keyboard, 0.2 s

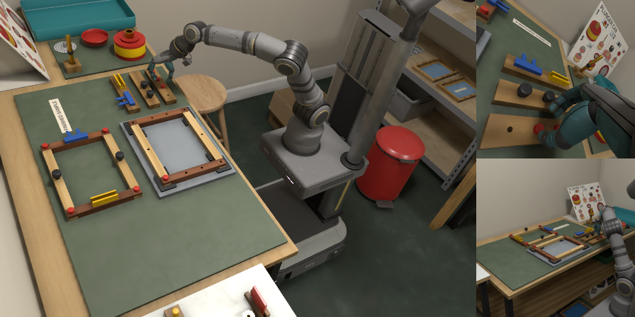R -146 916 1254, 0 100 -1, -99 0 12, 34, tips 13 16 104, 20 62 105, 5 62 105. Base. Camera 985, 9 71 70, 99 -13 0

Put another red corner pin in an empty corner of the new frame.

> x1
